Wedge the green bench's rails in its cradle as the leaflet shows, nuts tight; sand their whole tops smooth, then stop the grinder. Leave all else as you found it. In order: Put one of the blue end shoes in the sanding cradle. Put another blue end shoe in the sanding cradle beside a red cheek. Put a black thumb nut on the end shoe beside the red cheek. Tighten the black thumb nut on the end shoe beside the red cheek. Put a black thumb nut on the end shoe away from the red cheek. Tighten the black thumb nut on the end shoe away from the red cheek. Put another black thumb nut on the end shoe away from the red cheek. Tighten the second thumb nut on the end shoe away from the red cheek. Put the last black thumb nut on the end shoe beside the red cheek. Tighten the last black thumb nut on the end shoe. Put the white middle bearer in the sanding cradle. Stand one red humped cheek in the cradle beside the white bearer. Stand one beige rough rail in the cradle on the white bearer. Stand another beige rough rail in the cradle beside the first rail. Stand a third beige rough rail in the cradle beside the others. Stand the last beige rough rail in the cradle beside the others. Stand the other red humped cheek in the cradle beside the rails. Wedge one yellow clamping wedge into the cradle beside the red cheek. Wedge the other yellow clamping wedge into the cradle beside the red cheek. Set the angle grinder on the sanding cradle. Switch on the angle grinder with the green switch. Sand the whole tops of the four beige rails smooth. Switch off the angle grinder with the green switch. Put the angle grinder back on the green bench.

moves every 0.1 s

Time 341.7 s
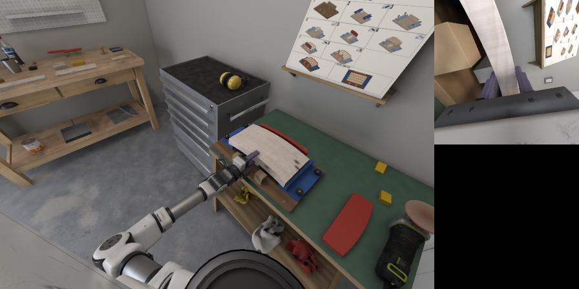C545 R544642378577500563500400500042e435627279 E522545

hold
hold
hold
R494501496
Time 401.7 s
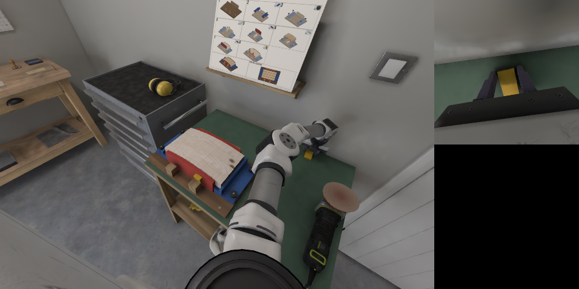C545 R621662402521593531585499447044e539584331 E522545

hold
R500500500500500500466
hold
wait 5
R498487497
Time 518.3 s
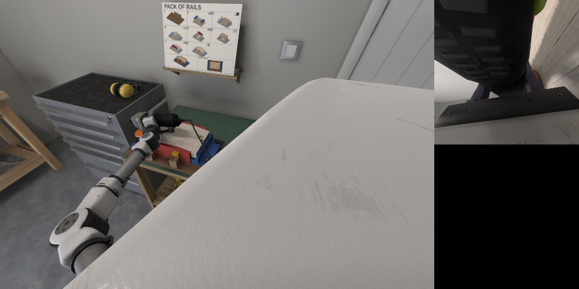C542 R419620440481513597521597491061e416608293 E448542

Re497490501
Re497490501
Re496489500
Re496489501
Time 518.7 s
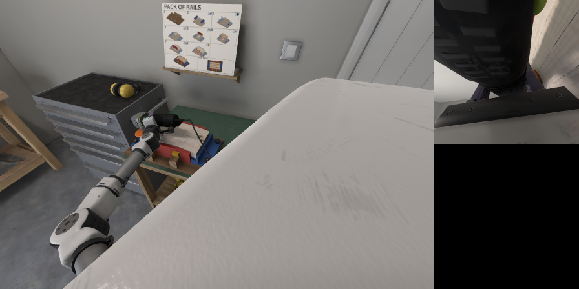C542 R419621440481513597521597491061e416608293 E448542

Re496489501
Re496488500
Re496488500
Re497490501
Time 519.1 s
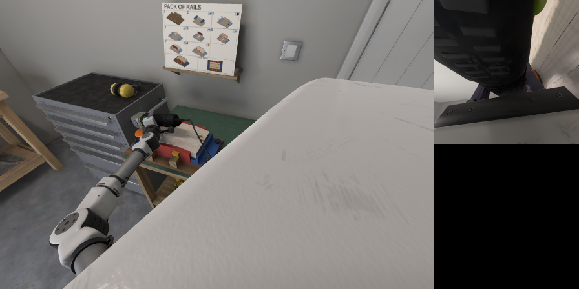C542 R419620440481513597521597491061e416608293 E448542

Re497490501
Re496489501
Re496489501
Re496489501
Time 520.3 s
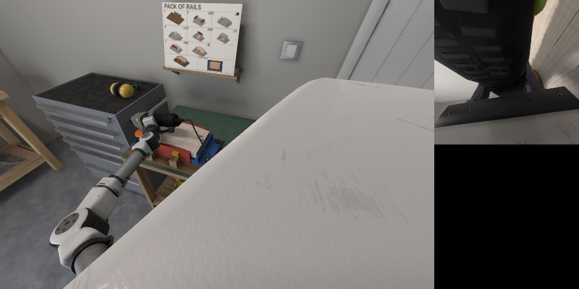C542 R419620440481513597521597491061e416608293 E448542

R505498497e495489498
R506497495e494490497
R508497494e494492496
R510497493498502498500e494493496
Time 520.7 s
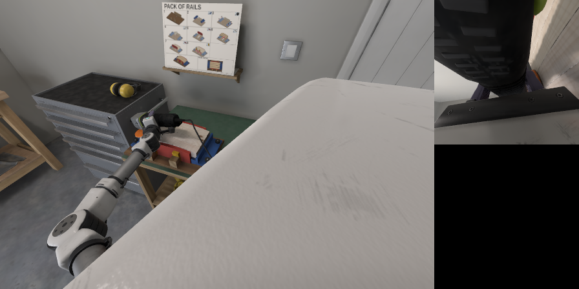C542 R420620438481513597521597491061e415608292 E448542

R513497493e495494496
R513497492498501499500e495494495
R514497492498501499500e495494496
R514497492499501499500e495495496
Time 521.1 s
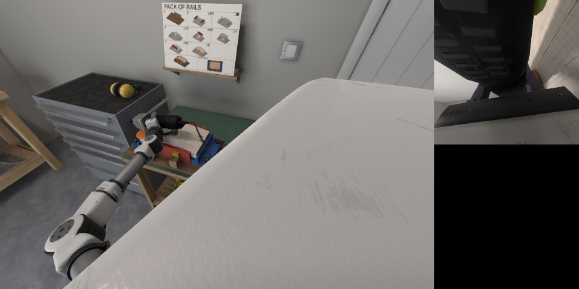C542 R424620435481512597519598491061e414610290 E448542

R514497494e496495497
R515497495499502499500e497495499
R515497496e498496499
R515496496498501499500e499497500
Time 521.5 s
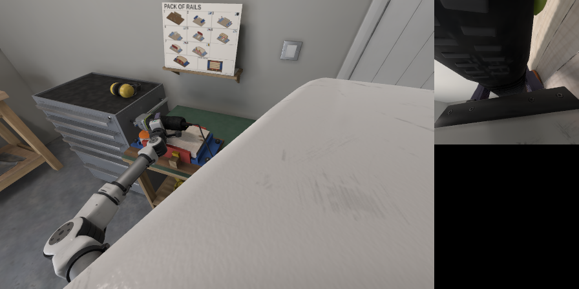C542 R429619433481510598517598493061e414611289 E448542

R513497495498500499500e498496500
R513497494499500500500e498496499
R513498495e498496499
R513498495498500500500e498496500
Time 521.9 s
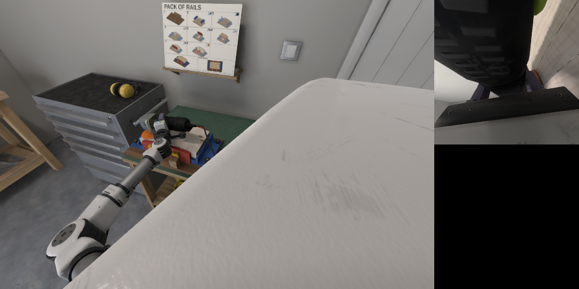C542 R434619431481509598515599494061e414613288 E448542

R513498495498501500500e498497500
R513499495498501500500e498497499
R512499495498500500500e499497500
R512499495498500500500e499497500
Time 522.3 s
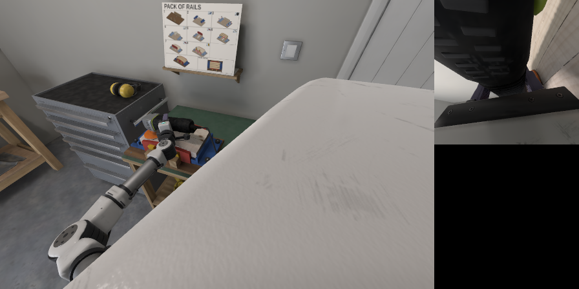C542 R438619429481508598511599494061e415614288 E448542

R512499496e499497500
R512499496499500499500e499497501
R512499495499500499500e499497501
R513499496498501500500e499497501
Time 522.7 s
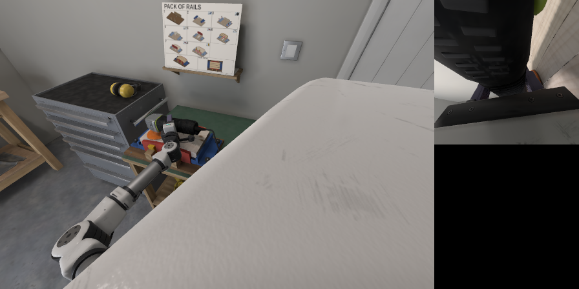C542 R443619427480506598509599496061e416615288 E448542

R511498496e500497501
R513498496499501499500e500498501
R513498495499500499500e500498501
R513498496499500499500e500499501
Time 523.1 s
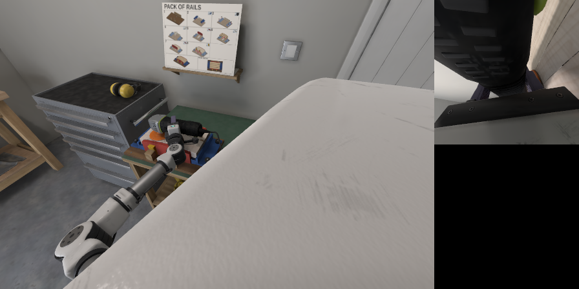C542 R448619426480505598506600496061e417617288 E448542

R513498496499501499500e500499501
R512498496499501500500e500499501
R512499495499500500500e500499501
R512499495499500500500e501499502
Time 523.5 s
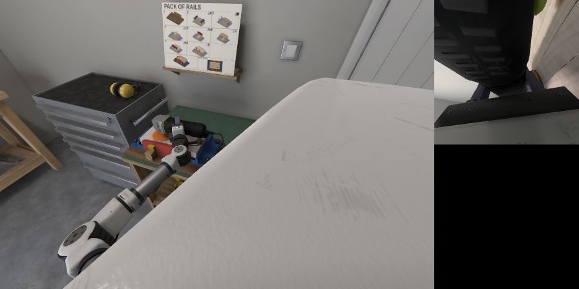C542 R453619424480504598505600497061e417617289 E448542

R512499495499500500500e501500501
R511500495498500500500e501500501
R511500495499499501500e501500502
R511500496e501499502
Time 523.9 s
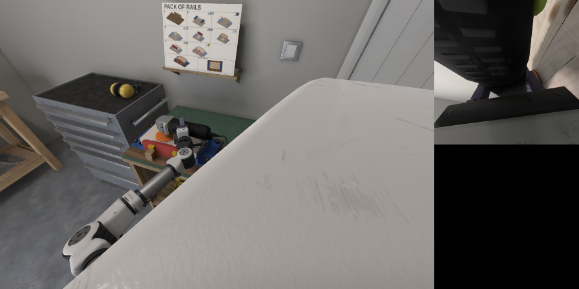C542 R457619422480503598502600498061e419619289 E448542

R511500496498500500500e501499502
R511500496498500500500e501499502
R511500496499500500500e502500502
R512500496e502500502
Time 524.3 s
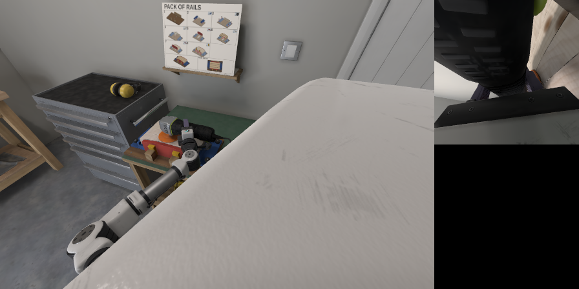C542 R462620421480501598499600499061e420620290 E448542

R511500496499500500500e501500502
R511501495e501501502
R510500496498500500500e502501502
R512500496498500500500e502500502
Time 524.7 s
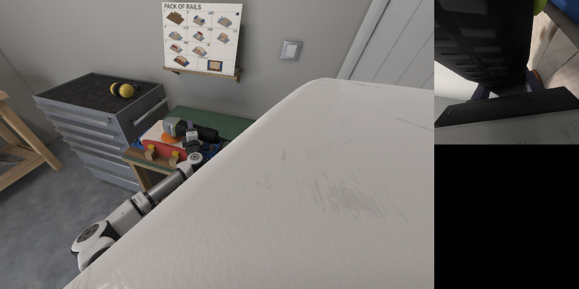C542 R467621419479500598496600500061e421621291 E448542

R513500496499500499500e502500502
R512500496499500499500e502501502
R512500496499501500500e502501502
R512500496e502501502
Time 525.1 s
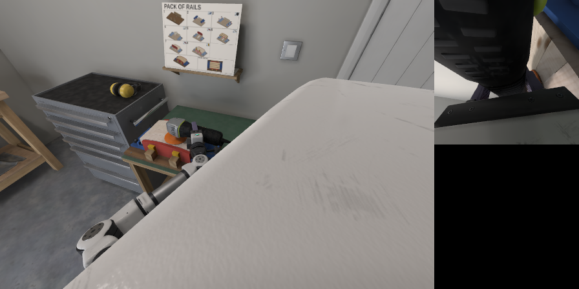C542 R472622417480499598494600500061e423623292 E448542

R511500495499500500500e503502502
R510501495499499500500e504502502
R511501495499499500500e504501503
R511502495499499501500e503501503
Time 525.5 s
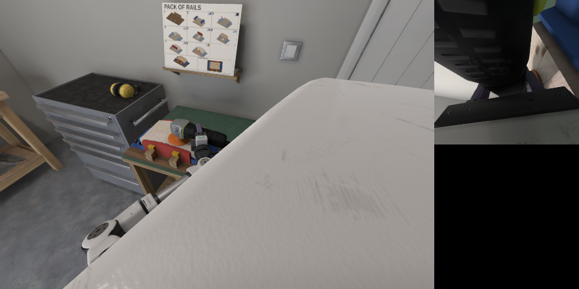C542 R476623415480497598492600502061e425624293 E448542

R511502496e503501503
R511502496499500500500e503501503
R510502496498500500500
R510502496498499500500
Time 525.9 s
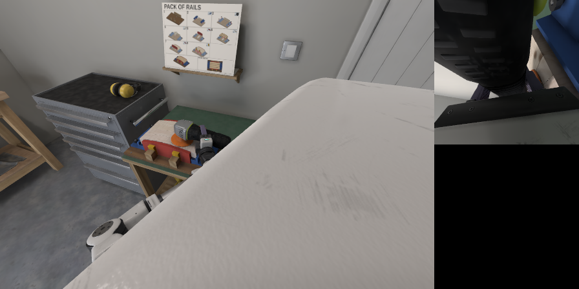C542 R481624413480495598489599503061e426625294 E448542

R511502496498499500500
R511502496499500500500
R510502496
R510502496499500499500
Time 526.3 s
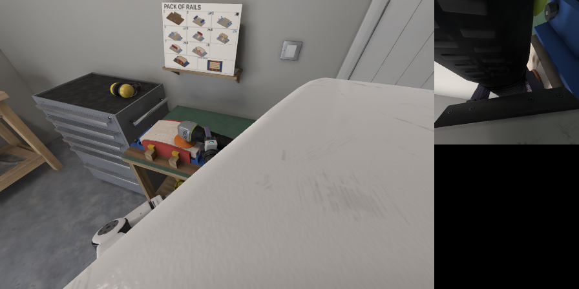C542 R485625412480494598487599504061e429626295 E448542

R512502496499500500500
R512502496
R511502496498500499500
R511502496499500500500
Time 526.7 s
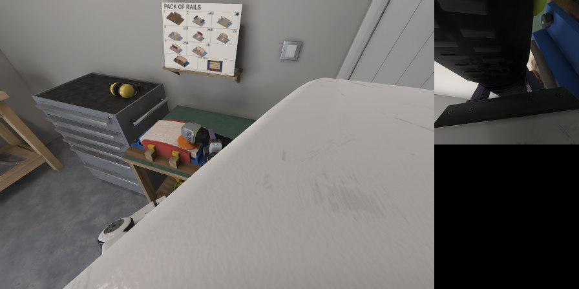C542 R490627410480492598484599504061e431628296 E448542

R511502496
R510502496499499500500
R509503496
R509503496499499501500
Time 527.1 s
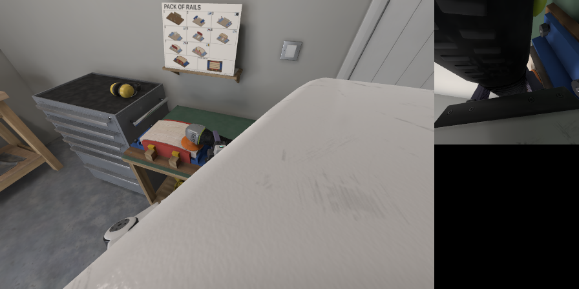C542 R495628409481491598482598506061e434629297 E448542

R508503496
R506502497498499500500
R505502498
R503501498e502499502
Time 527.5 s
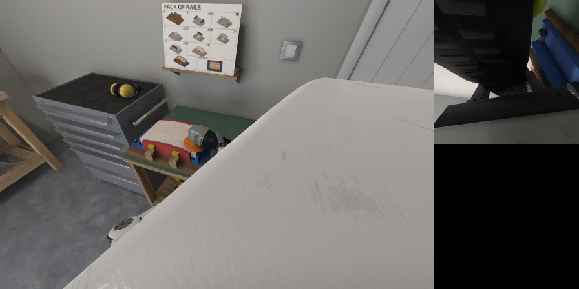C542 R498629407481490598480598506061e435630298 E448542

Re501498502
hold
hold
hold
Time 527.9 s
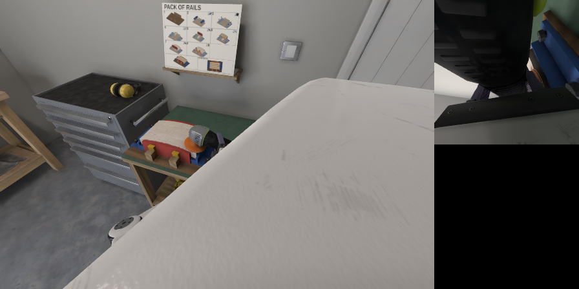C542 R499629407481489598479598507061e435630298 E448542

hold
hold
hold
hold
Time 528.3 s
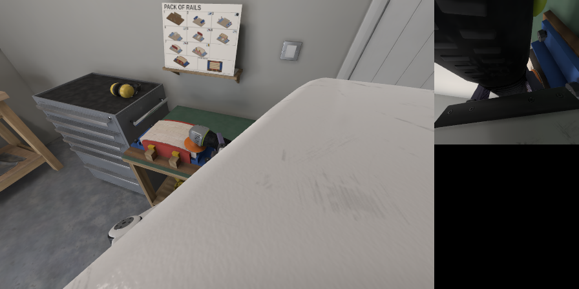C542 R499629407481489598479598507061e435630298 E448542

hold
hold
hold
hold
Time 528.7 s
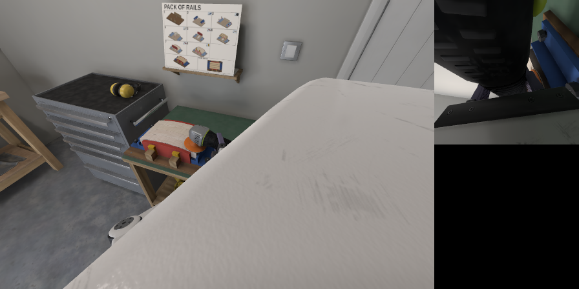C542 R499629407481490598479598507061e435630298 E448542

hold
hold
hold
hold
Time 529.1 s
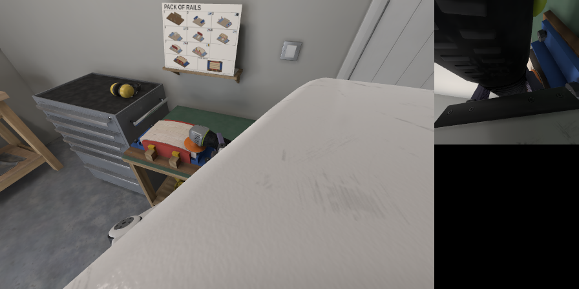C542 R499629407481490598479598507061e435630298 E448542

R497499498498498499500
R494498497498497499500
R492497496
R491496497498499497500
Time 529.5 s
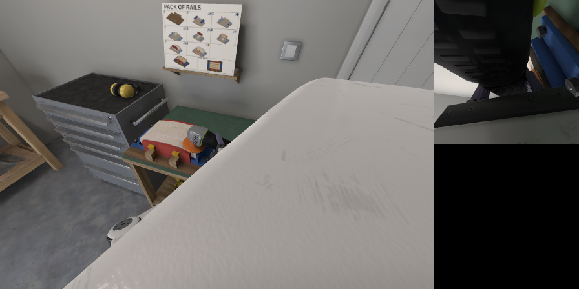C542 R497629406479490597479598506061e434630297 E448542

R488495497498499497500
R487495498498499497500
R486495498498499497500
R487494498498498497500
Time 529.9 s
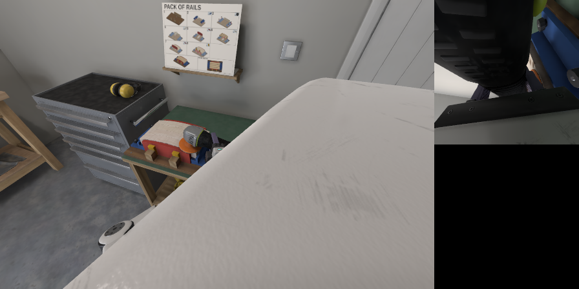C542 R492628405480491598482598505061e430629294 E448542

R487494500498498497500
R489494502
R489494503498499497500
R490494503e494495499
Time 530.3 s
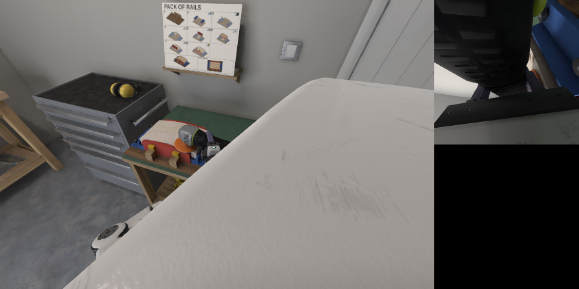C542 R487626406478493597484599503061e428629292 E448542

R490495504499500497500e493494498
R490495504499500497500e494496497
R489494504498499497500e495497497
R490495503498499496500e495497498
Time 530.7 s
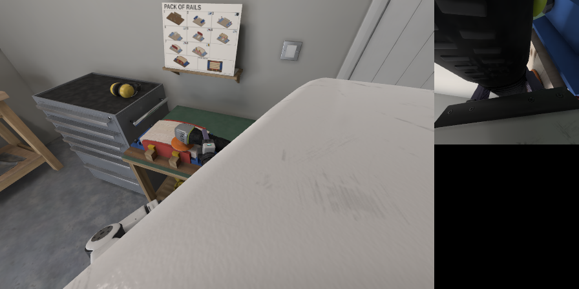C542 R483625407479494598486599503061e426627291 E448542

R489495503e494496497
R488495504498499497500e494496497
R488495504498499497500e494496497
R490496503498499497500e494496497
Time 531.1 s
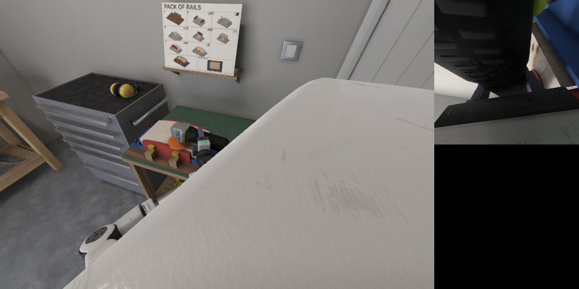C542 R477623409479496598490599502061e424625290 E448542

R490496503e495496498
R490496503498500498500e495496497
R489496503498500498500e495496497
R488496503498499497500e495496498
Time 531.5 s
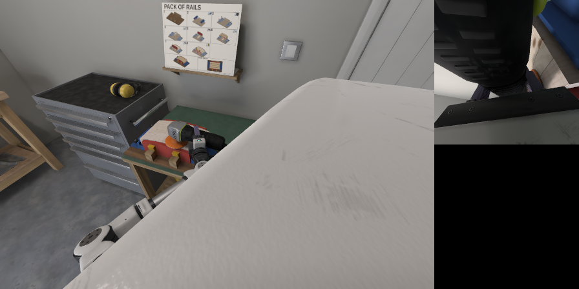C542 R473623411479497598492600501061e422624289 E448542

R489496503e496496499
R489496503498499498500e496496498
R489496503498499498500e495495498
R490495503499499497500e495495498
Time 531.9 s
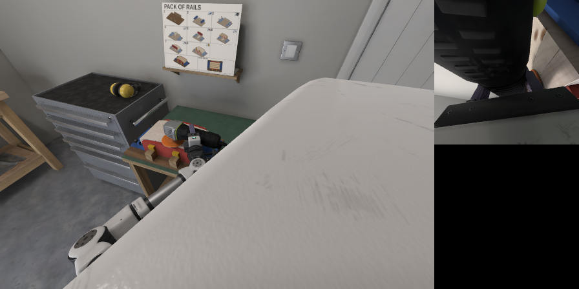C542 R468622413478499598494600500061e420623288 E448542

R490495503499500497500e496496498
R490496503498500497500e495496497
R490496503498500497500e495495498
R491496504498500497500e495495498
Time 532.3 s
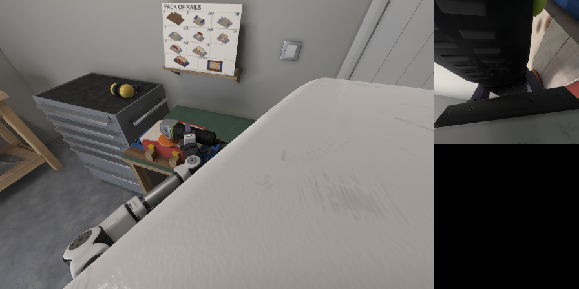C542 R463621414478500598497600499061e418622287 E448542

R490496504498500497500e495495498
R489497503498500496500e495495498
R489497503e495494498
R489497503498499497500e496494499
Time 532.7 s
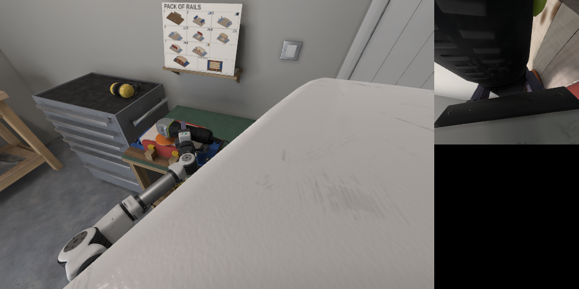C542 R459620416479501598499600499061e417620286 E448542

R490497503498500497500e496494499
R489497503498500497500e495494498
R489497503497500497500e496494499
R490497503497499497500e496494499
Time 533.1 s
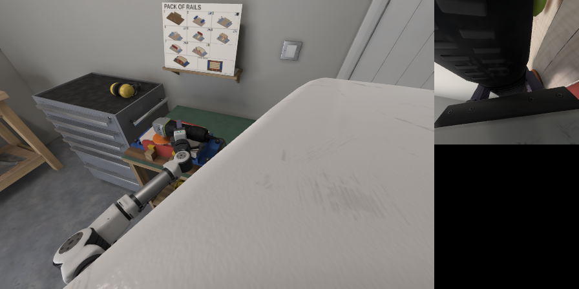C542 R455620418479503598502600498061e416619285 E448542

R490498503498499497500e496494499
R490498503e495494498
R489498502498500498500e495493498
R489497502497499497500e495493499
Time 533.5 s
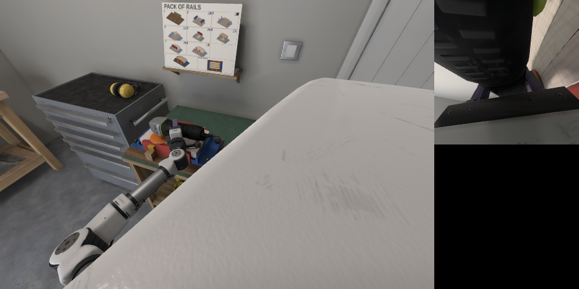C542 R449619420480504598505600497061e415618285 E448542

R489497503497499497500e496493499
R490497503498500497500e496493499
R490497503e496493499
R490497503498500496500e496494499
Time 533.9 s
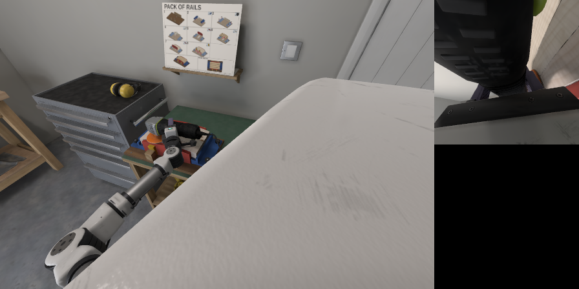C542 R444619421479506598506600496061e414616284 E448542

R490497503498500496500e496493500
R491498503498500496500e496492500
R491498503e496492499
R491498503497500496500e496492499
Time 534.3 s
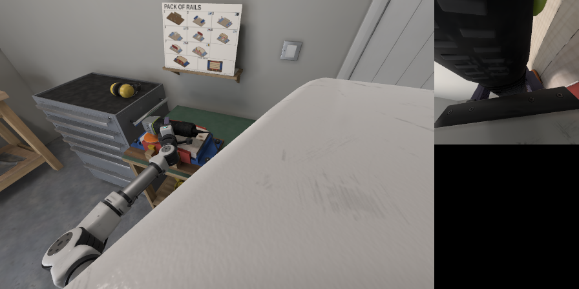C542 R440619423479507598509599495061e413615284 E448542

R489498503497500496500e495492499
R490499503e495491500
R490499503497500497500e496491501
R490499503497500496500e496491500
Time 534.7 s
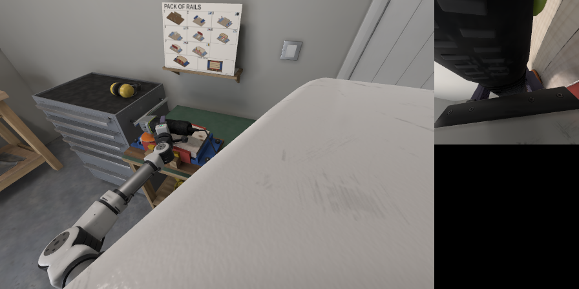C542 R435619425479508597511599494061e412614284 E448542

R490499503e496490500
R490499503497500496500e496490500
R490499502e496491500
R490499502497500497500e495490500
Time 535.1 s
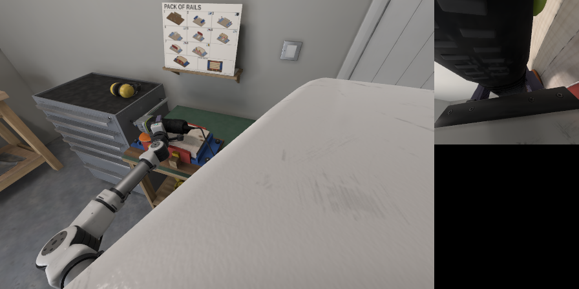C542 R431619427480510597515599493061e412613284 E448542

R489499502497500497500e496490501
R490499503e496489501
R490499502498500497500e496489501
R491499503498500496500e496489500
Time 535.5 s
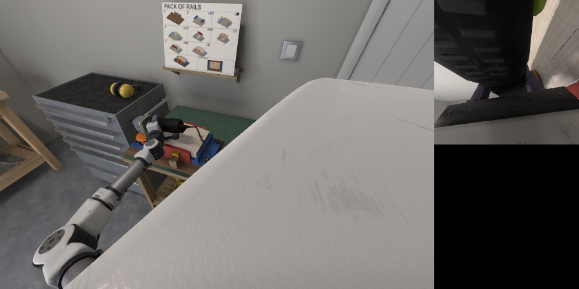C542 R425619429480511597516598492061e411611284 E448542

R490499503497500496500e497489502
R491498503497500496500e497489502
R492498503497501495500e496488501
R492499503e496488502
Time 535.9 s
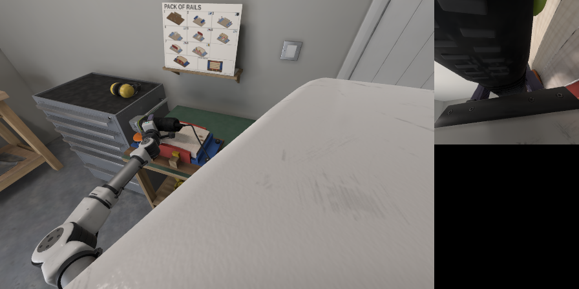C542 R420620430480513597519598491061e411609285 E448542

R493499502498501496500e497490503
R495499502498500496500e497489502
R497499501e497489502
R499498501497501497500e497489501
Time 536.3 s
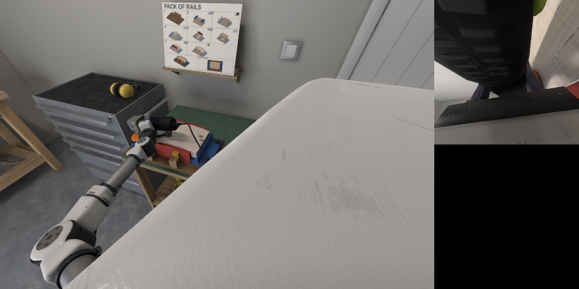C542 R417620432480513597521597491061e411608286 E448542

R501498500e497490501
Re497491501
Re497491500
Re497491501
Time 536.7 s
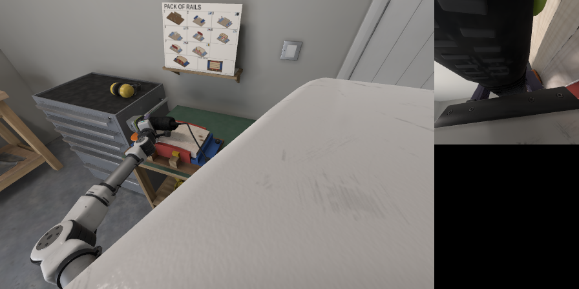C542 R416620432481514597521597490061e411608286 E448542

Re497491501
Re497491501
Re497490501
Re497491500
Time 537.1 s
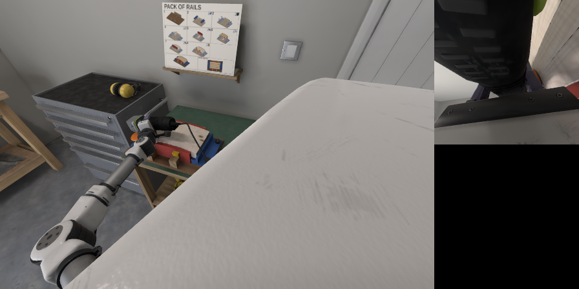C542 R416620432481514597521597490061e411608286 E448542

Re497492500
Re497491501
Re496489500
Re496489500
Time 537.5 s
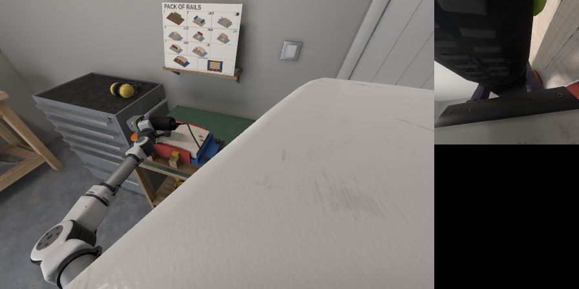C542 R416620432481514597521597490061e411608286 E448542

Re497492500
Re497492500
Re497491501
Re497490501
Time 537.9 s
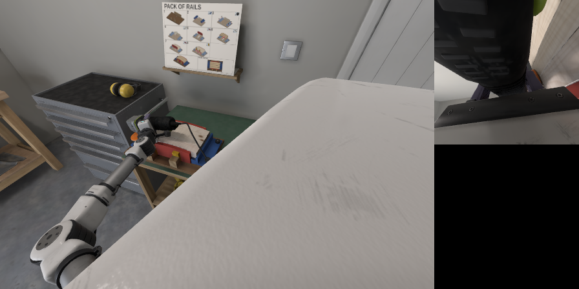C542 R416620432481514597521597490061e411608286 E448542

Re497491501
Re497491500
Re497491500
R504498498498501497500e496490499
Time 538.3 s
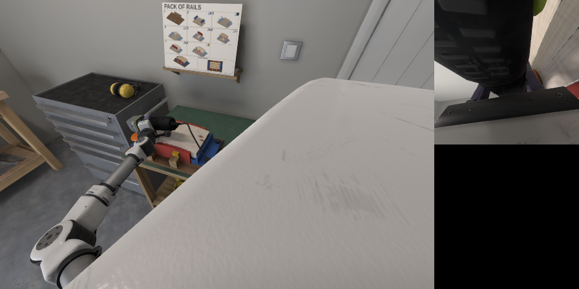C542 R416620432481514597521597490061e411608286 E448542

R504498496e495491497
R506497494e495493495
R508497493499501498500e495494495
R510497493e495494495
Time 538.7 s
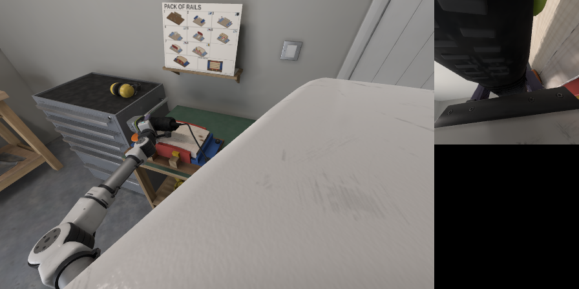C542 R417620430481513597521597491061e410609284 E448542

R511497492498501499500e495494495
R512497492498501499500e496496495
R513497492499501499500e496496495
R513497493499501499500e497497496
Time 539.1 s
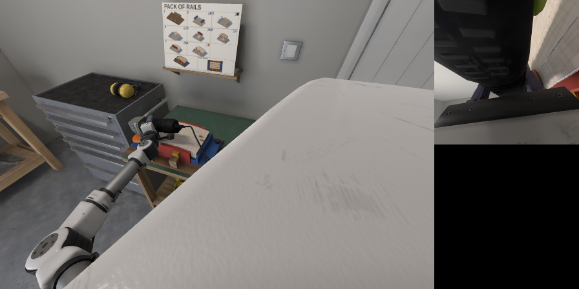C542 R421620427480512597519598492061e410610282 E448542

R513497494499501500500e497496497
R514496495e498497498
R514496495499501499500e499499499
R514496495499501500500e499498500
